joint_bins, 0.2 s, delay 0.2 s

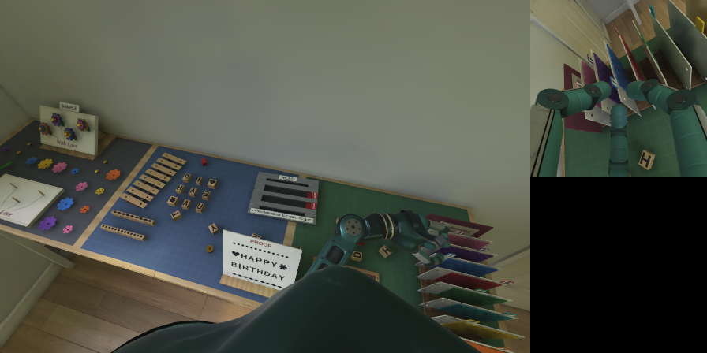R joints 90 16 89 95 48 53, -114 -518 203, -78 -38 -50, 21 59 -78, 20, tips 0 -18 153, 16 9 152, -16 9 153. Torso joints 762. Base. Head -52 52. Camera 77 -59 801, 39 -49 -78, -78 -62 0

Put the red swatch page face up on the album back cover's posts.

128 128 130 130 128 125 35 128 128 128 128 128 128 128 128 128 118 128 128 128 128 128
